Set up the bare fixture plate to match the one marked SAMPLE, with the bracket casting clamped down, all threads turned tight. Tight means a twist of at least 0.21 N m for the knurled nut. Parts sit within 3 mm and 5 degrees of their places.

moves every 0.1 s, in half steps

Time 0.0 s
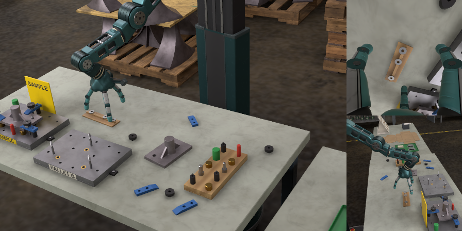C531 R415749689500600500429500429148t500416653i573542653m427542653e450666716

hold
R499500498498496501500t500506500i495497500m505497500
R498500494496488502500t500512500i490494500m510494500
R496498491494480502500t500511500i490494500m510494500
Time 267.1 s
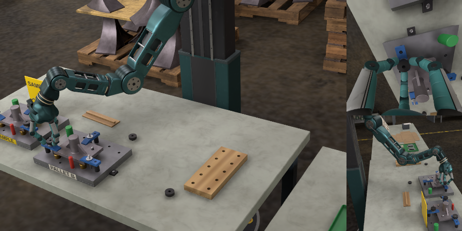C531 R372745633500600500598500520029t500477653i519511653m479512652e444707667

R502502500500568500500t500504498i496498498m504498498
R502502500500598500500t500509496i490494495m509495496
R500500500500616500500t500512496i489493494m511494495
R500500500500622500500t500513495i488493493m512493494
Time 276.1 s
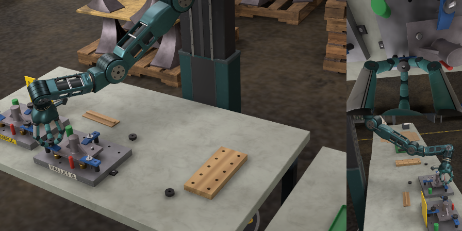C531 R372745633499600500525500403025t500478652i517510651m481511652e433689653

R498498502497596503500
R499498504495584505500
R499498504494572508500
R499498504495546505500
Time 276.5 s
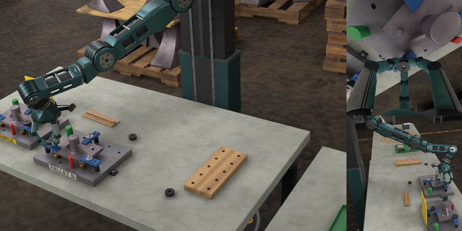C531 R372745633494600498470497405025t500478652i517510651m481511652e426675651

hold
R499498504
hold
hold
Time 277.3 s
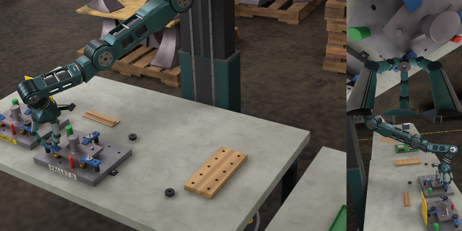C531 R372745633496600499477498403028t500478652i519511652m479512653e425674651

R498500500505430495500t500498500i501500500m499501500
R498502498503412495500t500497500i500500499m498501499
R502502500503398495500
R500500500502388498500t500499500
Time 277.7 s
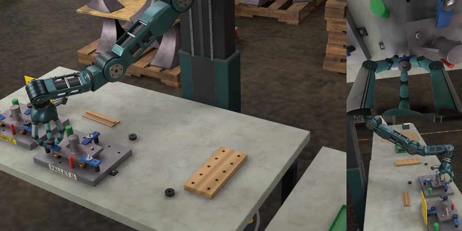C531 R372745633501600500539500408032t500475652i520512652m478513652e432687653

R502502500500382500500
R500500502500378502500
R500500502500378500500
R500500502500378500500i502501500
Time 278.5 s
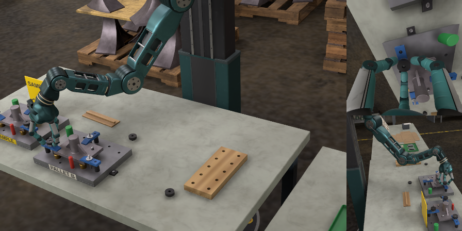C531 R372745633500600500597500524035t500474653i522513652m477513652e444707667

Rt500499500
R500500500500500500500
hold
Rt500505500i496498500m504498500
R500502500500504500500
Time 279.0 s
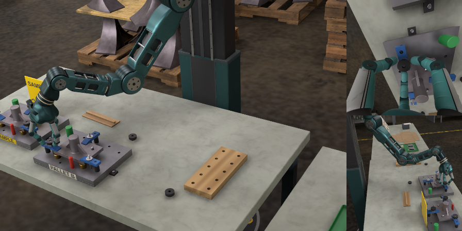C531 R372745633500600500597500525035t500474652i522513652m478513652e444708667

R500502500500516500500t500505500i496498500
R502500500500534500500t500501500i496498500m499500500
R502500502500562500500i496498500
R500500502500594500500t500506498i495497498m505497498
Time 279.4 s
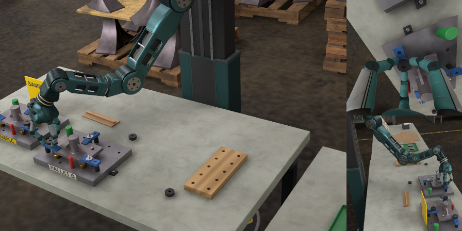C531 R372745633500600500600500501029t500476653i518511653m479512652e444707665

R500500500500614500500t500514494i487492493m516491493
R500498498500620500500t500521490i479488487m525485486
R500498498502622500500t500523488i476486483m528484482
R498498498502622500500t500522489i477486485m527484484
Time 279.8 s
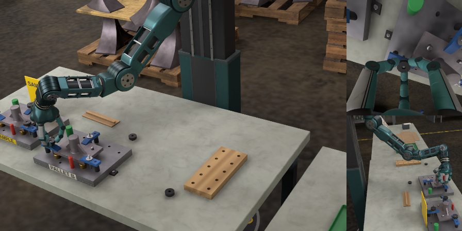C531 R372746633501600499569499427025t500479652i516510652m481511652e438697657

R498498498500614502500t500521489m526484484
R498496500499602504500
R498498500497594505500
R498496502495584505500
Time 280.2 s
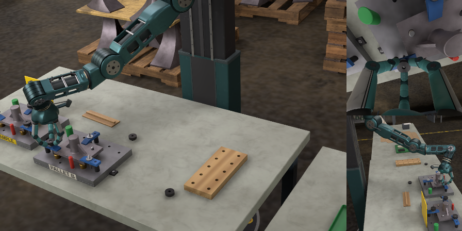C531 R372746633498600500501500400024t500479652i517510651m481511652e428681652

R499496504493572506500
R499496504495546505500
R499496504497520503500
hold
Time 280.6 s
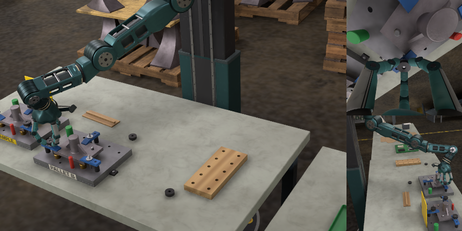C531 R372746633494600498467497406024t500480652i517510652m480511652e425675652

hold
Rt500517492i479488488m523486486
R497498503500494498500t500507497i491495496m510494495
R497498503501476496500t500499500i500500501m499500500
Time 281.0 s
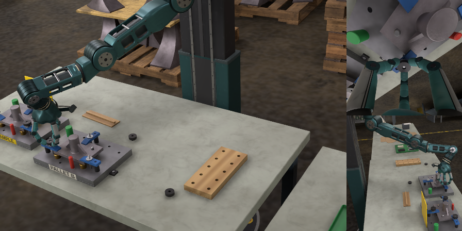C531 R372746633495600498468497405025t500480652i517510652m480511652e425674651

R497498503503454495500t500499500i501500500
R496498501503430495500t500498500i501500499m499501500
R498500498503414495500t500498500i500500499m498501500
R500502498503402497500t500497500i500500499m498501500
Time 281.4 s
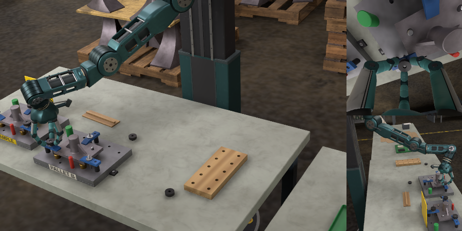C531 R372745633500600499511499401031t500477652i520512652m478513653e429682652

R500502500502392500500t500498500i500500499
R502502500500384500500
R500500502500378500500i500500499
R500500502500378500500i502501500
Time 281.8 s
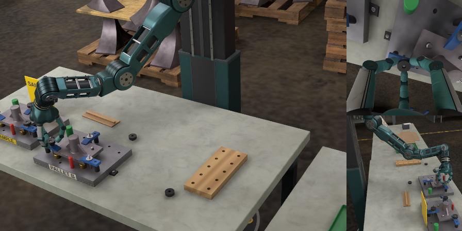C531 R372745633501600500579499439033t500475652i520512652m477513653e439699658

R500500502500378500500t500499500
R500500502500388500500i502501501
R500500502498410500500
R498500500498438500500
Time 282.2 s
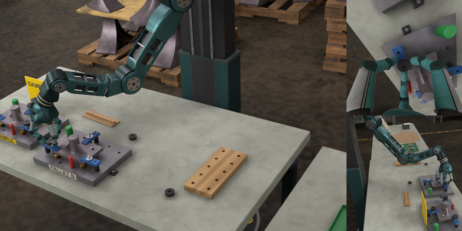C531 R372745633500600501599499511035t500474652i522513652m477513653e444707666

R500500500498470500500t500499500
hold
R500500500500500500500
R500500500
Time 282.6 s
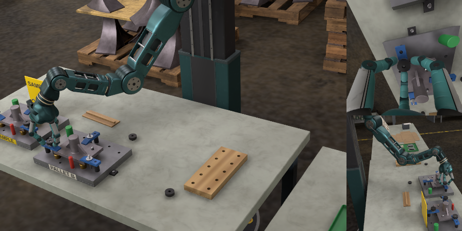C531 R372745633500600500597500525036t500474652i522513652m477513653e444708667

Rt500504500i496498500m505497500
R502500500500502500500t500509500
R500500500500514500500t500504500i496498500
R500500500500532500500t500499500i496498500m501500500
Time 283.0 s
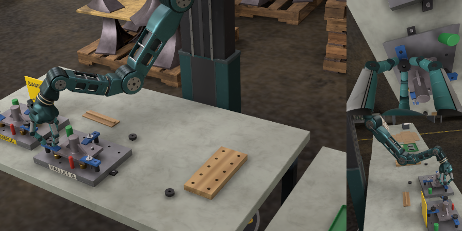C531 R372745633500600500598500518029t500477653i519511653m480512653e444708667

R502502502500560500500t500501499i499500499m502499499
R502500500500590500500t500510497i491495496m511493495
R500500500502612500500t500518493i483490490m520488489
R498500498502620500500t500525488i474485484m528483482
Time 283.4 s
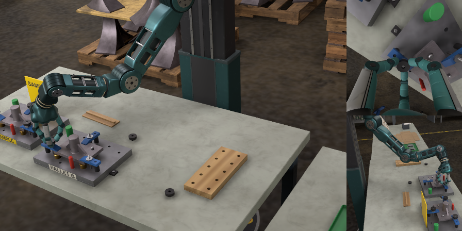C531 R372745633501600500589499455026t500478653i517510651m481511653e442704661

R498498498500622500500
R498498500500622502500i477486485m527484483
R498498500500616502500t500522489m526484484
R498498502500604502500i478487486
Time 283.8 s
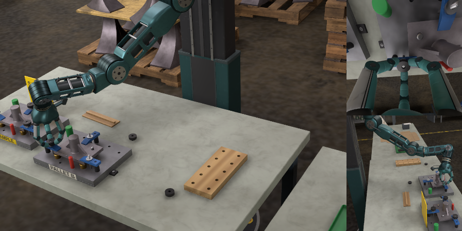C531 R372746633499600500527500404025t500478652i516509651m481511652e433690653

R498498502497594503500
R499498504495584503500
R499498504493574506500m525485484
R499496504495550505500t500521490
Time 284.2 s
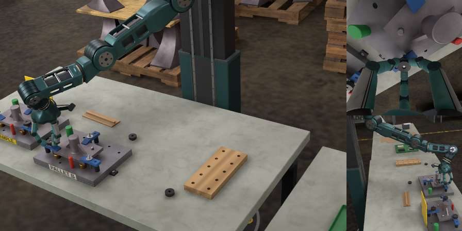C531 R372746633495600499472497404025t500480652i517510651m481511652e425674651

R501498504497524503500t500520490
hold
hold
R498498502498498498500t500517492i479488488m523487487
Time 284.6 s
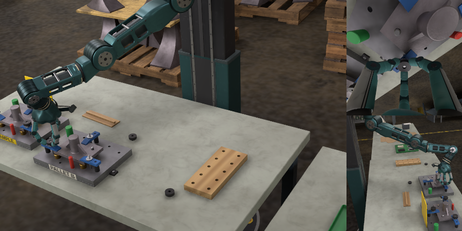C531 R372745633494600498467496406025t500480652i518510652m481511652e425674652

R498498502498494498500t500508497i490494496m511494495
R498498502501476496500t500499500i499500500m500500501
R498498500505454495500i501500500m499501500
R498500500505430495500t500498499i501500499m499501499
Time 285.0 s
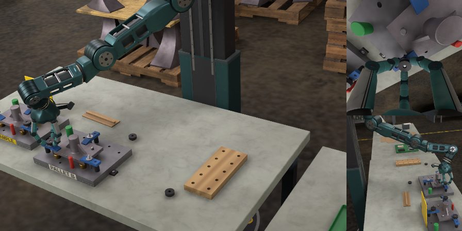C531 R372745633497600500488499401029t500478652i521512653m479512653e425674651

R500502498503416495500t500498500i500500499m499501499
R500502500501402496500t500497500i501501499m498501499
R500500498502390498500m498501500
R502500500502392500500
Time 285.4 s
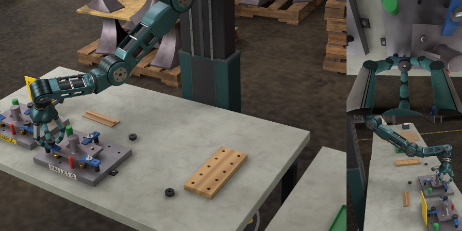C531 R371745633501600500556500417033t500475652i522512652m478513652e434691654

R502500502500408502500
R500500502500438500500t500499500
R500500502500470500500i501501501
Rt500499500
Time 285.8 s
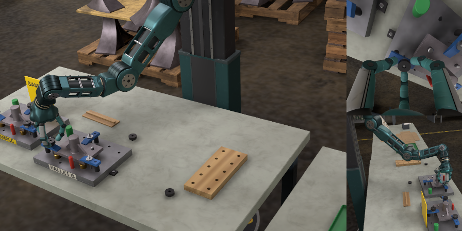C531 R372745634500600501582500443035t500474652i522513652m477513652e440700659

R500502500
hold
Rt500504500i496497500m504498500
R502500500500502500500
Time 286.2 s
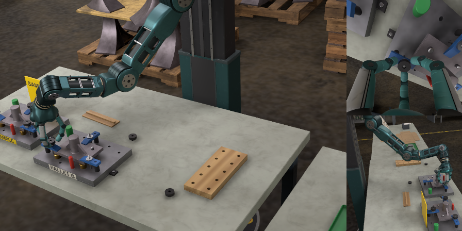C531 R372745633500600500582500443032t500476652i521512653m478513653e440700659

R500500500500510500500t500504500i495497500m504497500
R500500500500526500500i495497500m500500499
R500500500500548500500t500503499i496497498m505497498
R500500500500572500500t500511495i486492492m516491492
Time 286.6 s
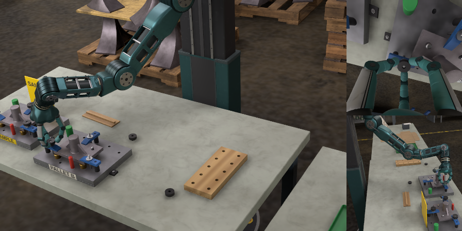C531 R372745633500600500566500425028t500478652i518510653m479512652e438698657

R500500498500590500500t500516493i481489488m522487488
R498500500500596500500m521488489
R498498500500590502500t500517492i480488488m522487488
R500498502498574502500t500518491i477487486m524486486
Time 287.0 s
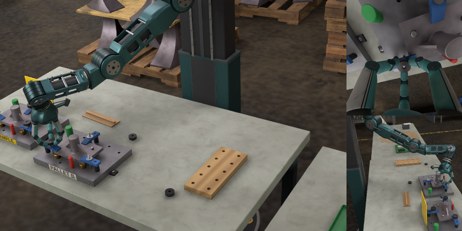C531 R372745633499600500509500400025t500479652i517510652m481511652e430683652

R500498502498552502500t500520489i474485483m527484483
R498498502498526502500
hold
hold
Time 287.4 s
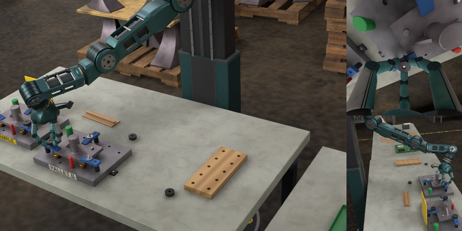C531 R372745633498600500493499400024t500480651i517510652m481511652e427677651

R498498502498514500500
R498498502497528503500
R500498502495538505500
R500498502495538505500
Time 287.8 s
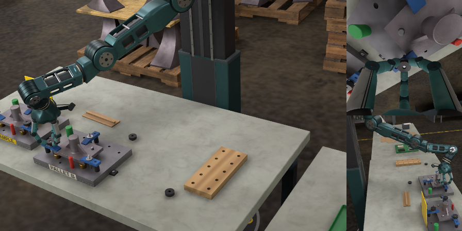C531 R372746633496600498475497403024t500480651i517510652m481511652e425675651

R500498502497526505500
hold
hold
hold
Rt500510496i486492493m515491493
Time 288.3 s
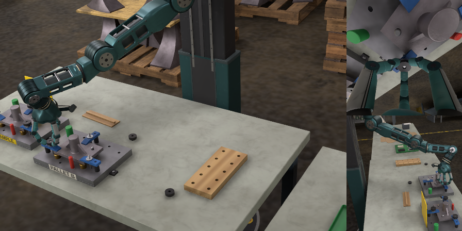C531 R372745633494600497468496405025t500480651i517510652m481511652e425676652

R498498500500496498500t500499500i499500500m501500500
R498498500503480497500i501500500m499500500
R498498500505460495500t500499500i501500500m499501500
R498500498505434495500t500498499i501500499m498501499
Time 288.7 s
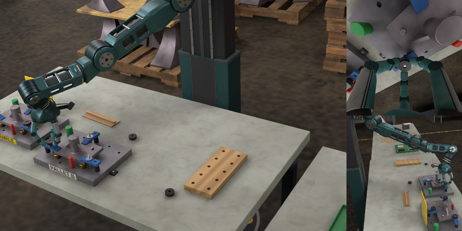C531 R372745633497600499487498401029t500478651i520512653m479512653e425675651

R500502498505414495500
R502502500503400497500
R502500502502392498500t500499500
R502500502502388500500t500500501
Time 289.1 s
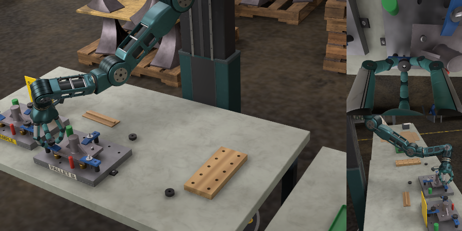C531 R372745633501600500556500417032t500476651i520512652m478513652e435692654

R500500502500386500500
R500500500500386500500i502501500
R500500502500386500500t500499500
R500500502500400502500t500498501m500500501
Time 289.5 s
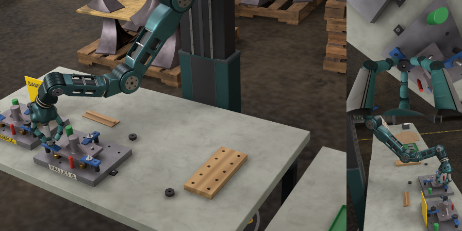C531 R372745633501600501598500482033t500476652i522513652m478513652e442704662

R500500502498422500500
R500500500498452500500i501500501
Rt500499500
R500502500500496500500
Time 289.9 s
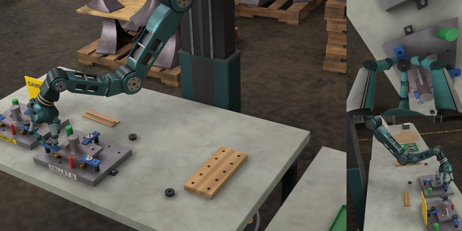C531 R372745633500600500599500511035t500474652i523513653m478513653e444707666

Rm499500500
Rt500501500i499499500m501499500
Rt500505500i495497500m505497500
R500500500500504500500
R500500500500520500500t500505500i495497500m505497500
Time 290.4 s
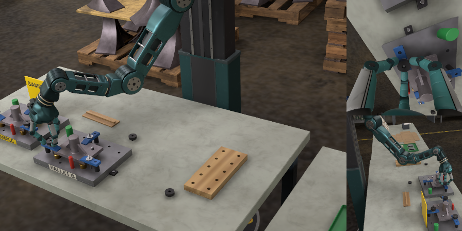C531 R372745633500600500600500509029t500477653i519511653m480512653e444707666

R500500500500540500500t500501500i498499499m503498499
R502500500500570500500t500510496i487493494m514492493
R502500500500600500500t500518491i478488487m524486485
R500500500502618500500t500520490i477487486m526485484
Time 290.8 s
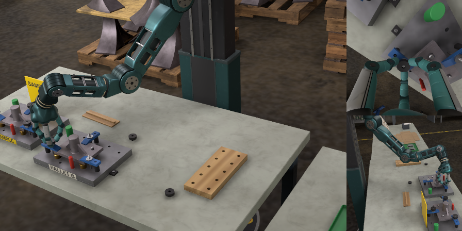C531 R372746633500600500590500455025t500478652i517510652m481511653e443704662

R498498500502624500500m524486485
R496498499500622502500t500521489i480488487m525485484
R498498500500618500500i479488487m525485484
R498498500500606502500i477487486m526484484
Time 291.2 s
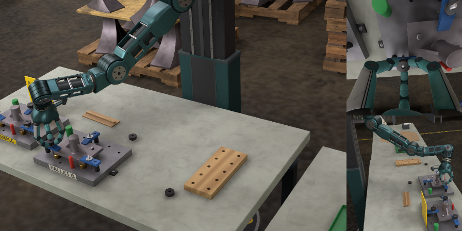C531 R372745633500600500527500404025t500478652i516509651m481511652e433690653

R497498503500588502500t500522489i478487486m527484483
R499496504498560502500i476486484m527483482
R501496504498532502500i475485483m527483482
Ri474485483m527483482
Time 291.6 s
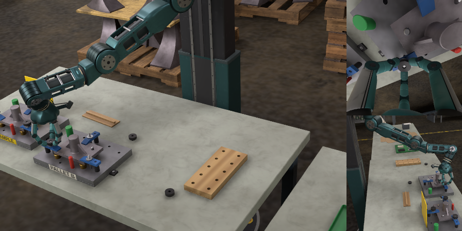C531 R372745633498600500493500400025t500479651i518510652m482511652e427677651

Rm527483482
hold
R500498502498508500500
R500498502497522503500
R500498502495534503500
